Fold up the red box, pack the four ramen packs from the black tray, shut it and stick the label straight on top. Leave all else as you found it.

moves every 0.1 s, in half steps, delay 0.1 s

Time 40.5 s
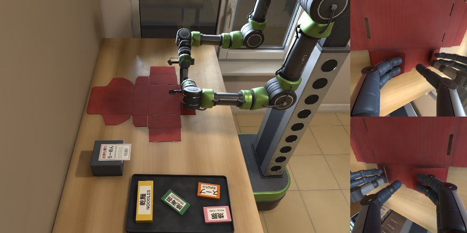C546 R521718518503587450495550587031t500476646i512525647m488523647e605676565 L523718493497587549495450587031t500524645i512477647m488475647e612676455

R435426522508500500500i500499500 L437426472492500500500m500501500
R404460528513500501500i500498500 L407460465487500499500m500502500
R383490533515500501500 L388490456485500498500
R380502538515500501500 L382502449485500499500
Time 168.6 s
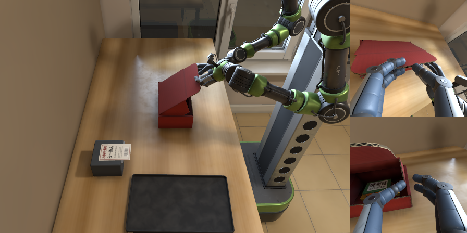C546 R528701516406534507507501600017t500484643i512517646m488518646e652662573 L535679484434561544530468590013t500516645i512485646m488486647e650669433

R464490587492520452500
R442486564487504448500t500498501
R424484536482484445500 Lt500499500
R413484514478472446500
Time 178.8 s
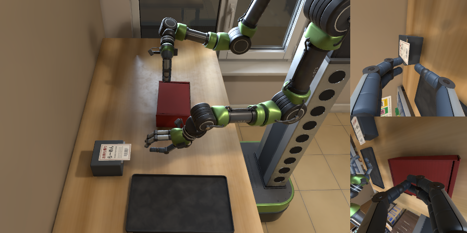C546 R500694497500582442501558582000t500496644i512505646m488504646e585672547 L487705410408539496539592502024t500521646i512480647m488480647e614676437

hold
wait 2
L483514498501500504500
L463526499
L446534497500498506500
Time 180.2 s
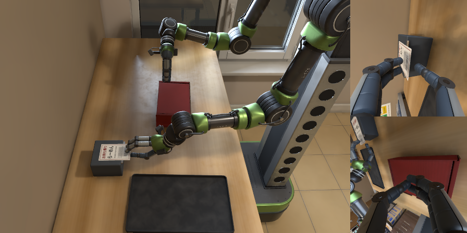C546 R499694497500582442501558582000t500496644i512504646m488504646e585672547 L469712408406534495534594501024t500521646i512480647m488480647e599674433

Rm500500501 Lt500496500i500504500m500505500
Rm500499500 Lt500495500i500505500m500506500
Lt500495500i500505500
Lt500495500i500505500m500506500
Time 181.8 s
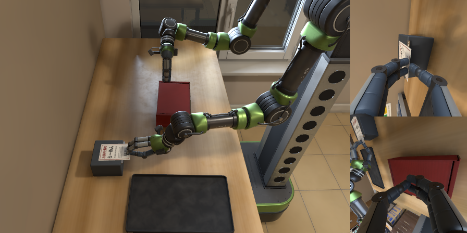C546 R499694497500582442501558582000t500496644i512504646m488504646e585672547 L468712408406534495534594501000t500508645i512493646m488493647e599674433

L502492501
L502476501
L502456501500500502500
L500436500500500508500
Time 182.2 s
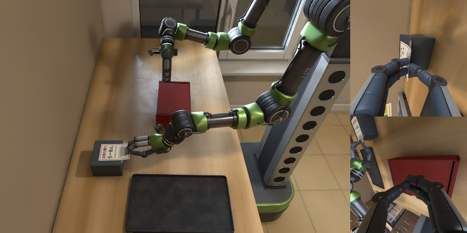C546 R499694497500582442501558582000t500496644i512504646m488504646e585672547 L468710408406534495534594501000t500507645i512493646m488493647e599674433

L521428503500500516500
L557430506500500523500
L588444523498500523500
L601458549499502521500
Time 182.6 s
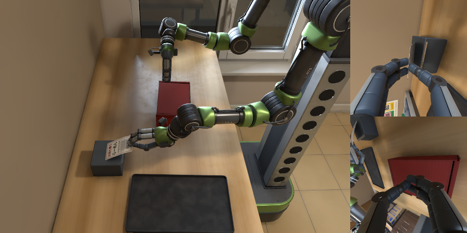C546 R499694497500582442501558582000t500496644i512504646m488504646e585672547 L473698409403525495525597501000t500507644i512493646m488494646e604675434

L595472575500502515500
L586486594500504508500
L576496605
L571500608500504502500
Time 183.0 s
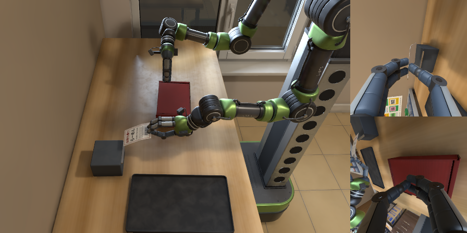C546 R500694497500582442501558582000t500496644i512504646m488504646e585672547 L489694422402518496518598500000t500507644i512493646m488494646e624675439

L571500608500504502500
L571500608500506502500
R502498500 L571500608
L571500610500506500500
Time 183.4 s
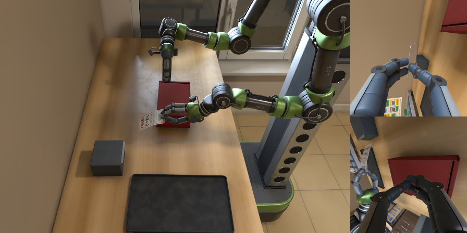C546 R500694497500582442501558582000t500496644i512504646m488504646e585672547 L501694441401517498517599500000t500507644i512493646m488494646e638673436

L571500610
L569500610500504500500
L563502612500504500500
L552506617
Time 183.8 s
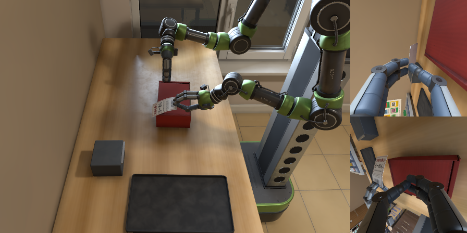C546 R499694497500582442501558582000t500496644i512504646m488504646e585672547 L513694460401517500517599500000t500507644i512493646m488494646e643671426

R501500479 L539510620
R499500440 L523514624
R500500426500502500500 L512514604500502500500
R501498446 L506508564
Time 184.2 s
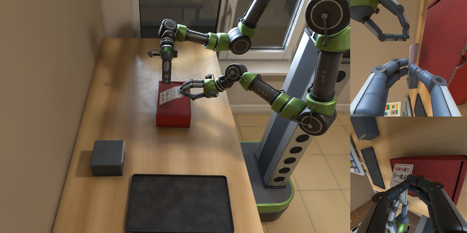C546 R499694491500582442501558582000t500496644i512504646m488504646e585672546 L519696481401517500517599499000t500507644i512493646m488494646e634672420

hold
hold
hold
R502498500
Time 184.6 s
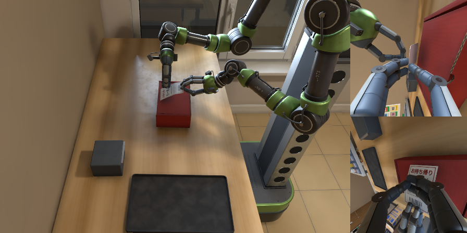C546 R499694487499582442502558582000t500496644i512504646m488504646e585672544 L519697487401517501517599499000t500507644i512493646m488494646e629673422

hold
hold
R500498500
hold
R502498500
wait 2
R505514497 L507514496
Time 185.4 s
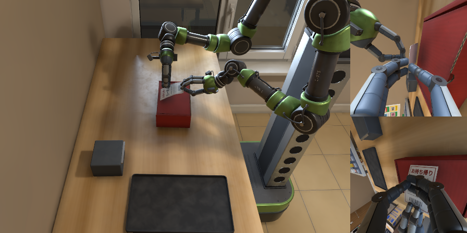C546 R499693487499582442502558582000t500496644i512504646m488504646e584672544 L519697487401517501517599499000t500507644i512493646m488494646e629673422

R507532494 L513526493
R509546494 L513532493500500498500
R505548497 L510524498501500496500
R504546499 L504516501500500494500
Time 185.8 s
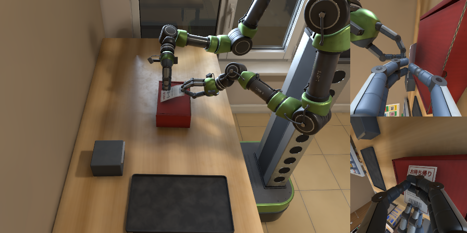C546 R500698486499582442502558582000t500496644i512504646m488504646e585672544 L520700486402517501517598499000t500507644i512493646m488494646e630673421

R502542501 L502510501499500490500
R502538501 L500506500499500482500
R503532503 L502506500499500473500
R503526503 L502506500499500465500
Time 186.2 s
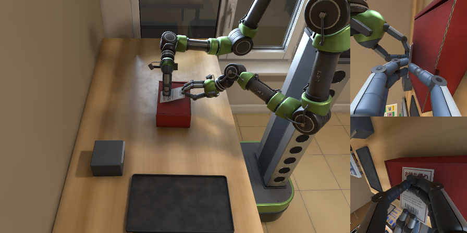C546 R500706486499582442502558582000t500496644i512504646m488504646e586672544 L520703486403523501523597499000t500507644i512493646m488494646e630673422

R501518506 L504506499498500461500
R501512504 L502504500498500461500t500495498i500506498m500508497
L502504500498500461500
R501494498 L500500502499500473500
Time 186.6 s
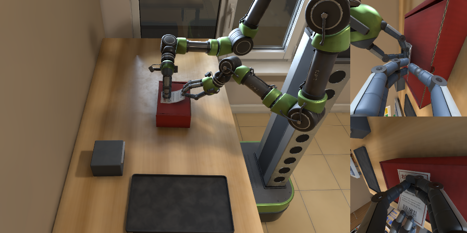C546 R500709486499581442502558581000t500495644i512502645m488502645e586672544 L521705486409541501541591499000t500507644i512493646m488494646e627674427

R505480495i500503501
R517468494t500501499
R532468496
R543484497 L504498499
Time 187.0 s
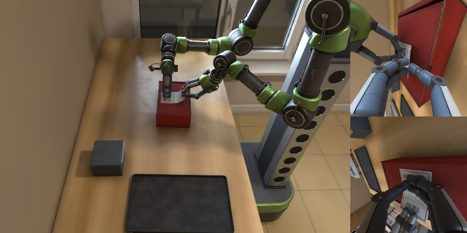C546 R500707486499582442502558582000t500495644i512504646m488503646e587673544 L521705486416554501554584499000t500507645i512494646m488494647e624675431

R543504497
R529522501
R515528502
R503526505
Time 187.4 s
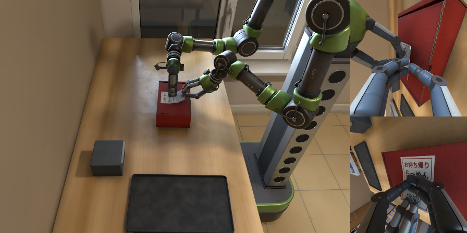C546 R507706486499582442502558582000t500495644i512504646m488503646e593674545 L521705486416554501554584499000t500507645i512494646m488494647e624675431

R501520506
Rt500501500
hold
R502508501
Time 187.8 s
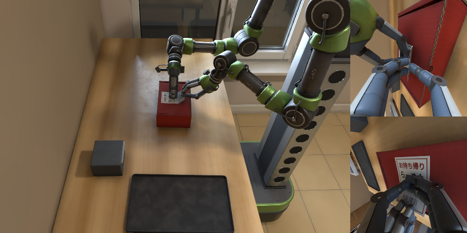C546 R507709487499582442502558581000t500494644i512502645m488501645e594674545 L521706486416554501554584499000t500508645i512494646m488495647e624675431

Rm500503501
Rt500502499
Lt500495498i500503498m500505497
Lt500498499i500501499m500502499
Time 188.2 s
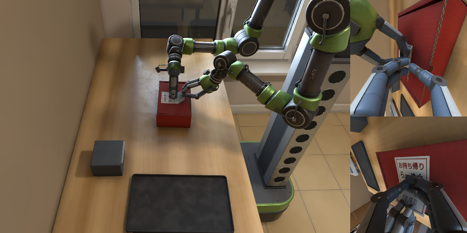C546 R507709487499582442502558582000t500494644i512501645m488500645e594674545 L521706486416554501554584499000t500508645i512494646m488494647e624675431

Rt500501499 Lt500501500i500499500m500499500
Rm500504501 Lt500502500i500498500m500498500
Lt500503500i500496500m500496500
Lt500504500i500495500m500495500
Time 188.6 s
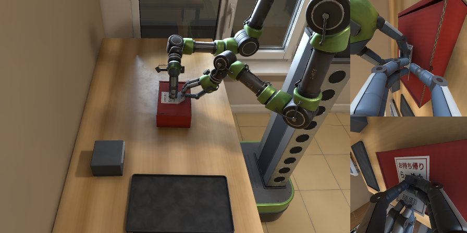C546 R507709487499582442502558582000t500493644i512501644m488501645e594674545 L521705486416554501554584499000t500510645i512493646m488494647e624675431

Lt500507499i500494500m500492500
Lt500506500i500495501m500494500
Lt500505500
Lt500503500
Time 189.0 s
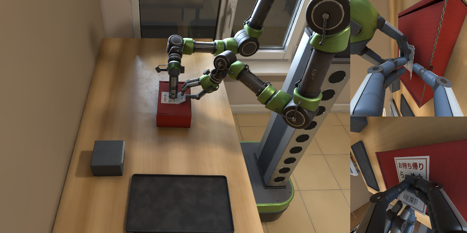C546 R507709487499582442502558582000t500493644i512501644m488501645e594674545 L521705486416554501554584499013t500517645i512487646m488487647e624675431

Li500499500
L506498500
Rt500501500 L510498499t500499500
Ri500505501 L515496500
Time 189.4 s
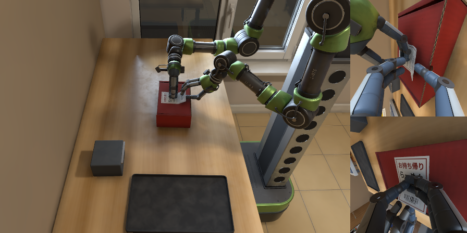C546 R507709487499582442502558582000t500493644i512501644m488501645e594674545 L521705486416554501554584499017t500520645i512485647m488485647e624675431

L516494500t500497499
L518494499
Ri500505502 L518496499t500496499
L516496498t500495499
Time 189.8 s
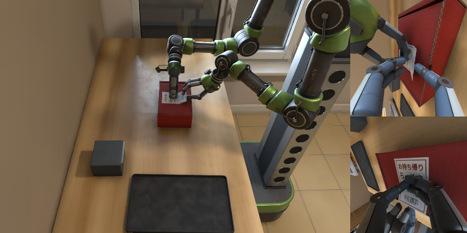C546 R508709487499582442502558582000t500493644i512501644m488501645e594674545 L522705486416554501554584499018t500520646i512485647m488485647e624675430

L512496499t500495498
L510496499t500497499
L506500500t500499500
L506500500t500501501
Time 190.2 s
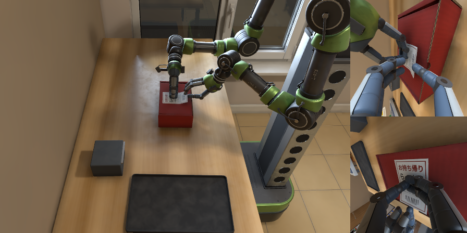C546 R508709487499582443502557582000t500493644i512501644m488502645e594674545 L525704486416554501554584499013t500515645i512485647m488485647e625675429

hold
L504498499
hold
Rt500500499 L502500500
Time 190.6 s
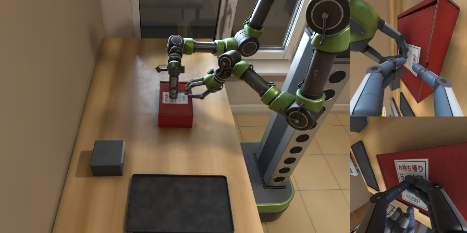C546 R508709487499582443502557582000t500493644i512501644m488502645e594674545 L526704486416554501554584499014t500516646i512485647m488485647e626675428

Rm500502501
hold
R502504500500498500500 L506498500t500504500i500496500m500496500
R509490494500496500500t500501500 L531494498500498500500t500508500i500492500m500492500
R516476490500494500500 L559488497500496500500
R530460488 L580484492500496500500
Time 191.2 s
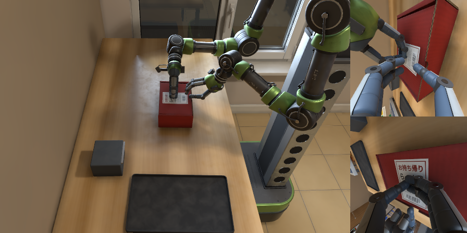C546 R508709487499582443501557582000t500493643i512502644m488502645e594674545 L527704486416554501554584499021t500520646i512482647m488482647e626674427

R542456494 L588480482500496500500
R551474497 L585478470
R549500500 L581476461
R535524501m500500501 L575476454
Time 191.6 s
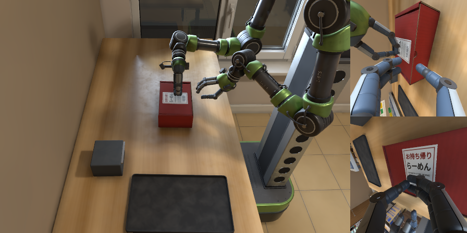C546 R514703485500582443499557582000t500494643i512505646m488503646e598675546 L541701483416554499554584500030t500524646i512477647m488477647e631672418

R517534504t500501500i500499500m500499500 L567476454t500504500i500496500m500496500
R505534505m500499500 L545482466t500512500i500487500m500488500
R501528506t500510495i500492496m500492496 Lt500514500i500485500m500485500
R501518506t500506498i500496498m500495498 L507498496m500489500
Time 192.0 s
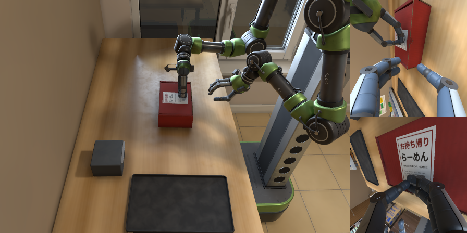C546 R518708486501582443500557582000t500494643i512505646m488503646e603675546 L553697476416554499554584500038t500528646i512473647m488473647e636668405

Rt500500501i500501500m500499500
Rm500501500 Li500498500
hold
hold
hold
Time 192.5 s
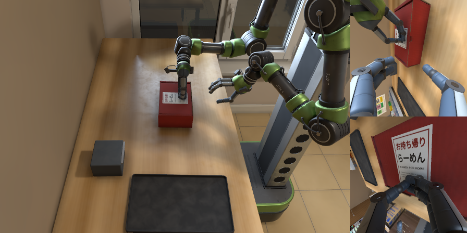C546 R518709486500582442499558582000t500494644i512502644m488501645e603675546 L553697475416554499554584500059t500539646i512462647m488463647e637667404

Rm500502501
Rt500501499 L501500504
hold
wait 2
R501486498
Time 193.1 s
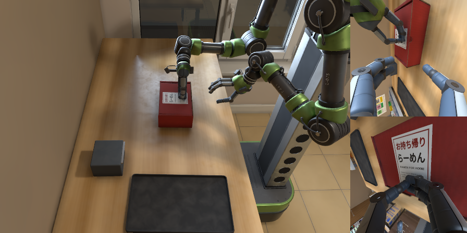C546 R518709486501582443499557582000t500494644i512502644m488501645e603675546 L553697475416554499554584500059t500539646i512462647m488463647e636667405

R503464495t500500501
R503428503t500493502i500508502m500509502
R505406519t500479502i500519502m500519501
R512414555t500472501i500524501m500523501
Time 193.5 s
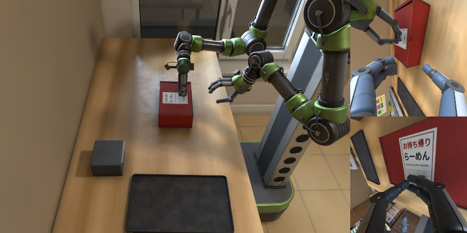C546 R518702486501582443499557582000t500490645i512508646m488507647e603675546 L553697475416554499554584500059t500539646i512462647m488463647e636667405

R518438586t500477500i500522500m500524500
R524464610
R524476620t500496500
R525482622500498500500
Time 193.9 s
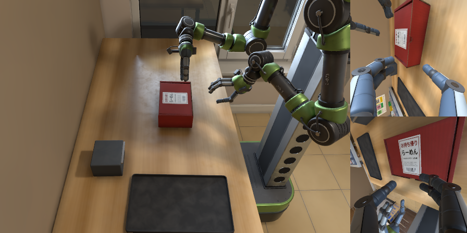C546 R521691501500582442500558582050t500465646i512531647m488532647e604675547 L553697475416554499554584500059t500539646i512462647m488463647e636667405

R523484616m500501500
R516488580
R509494543t500501500
Rm500499500
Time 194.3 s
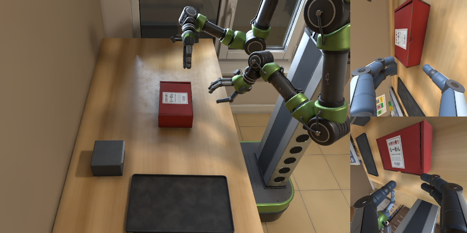C546 R524689518500582442499558582051t500465646i512533647m488534647e605675548 L553697476416554499554584500059t500539646i512462647m488463647e636667405

R502500501
hold
hold
hold
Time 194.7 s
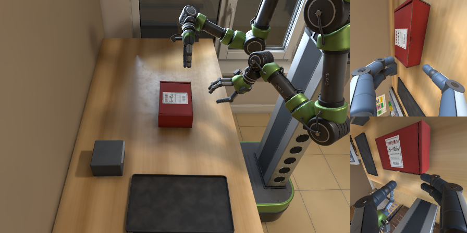C546 R524689519501582442499558582050t500465646i512533647m488533647e605675549 L553697475416554499554584500059t500539646i512462647m488463647e636667405

hold
hold
hold
hold
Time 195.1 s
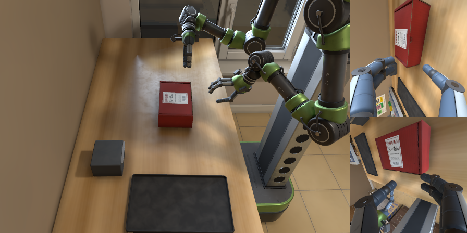C546 R524689519501582443499557582050t500465646i512533647m488533647e605675549 L553697476416554499554584500059t500539646i512462647m488463647e636667405

hold
hold
hold
hold
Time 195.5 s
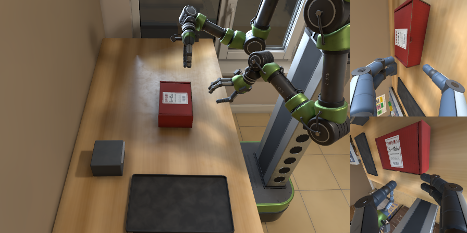C546 R524689519501582443499557582050t500465646i512533647m488533647e605675549 L553697475416554499554584500059t500539646i512462647m488463647e636667405

done
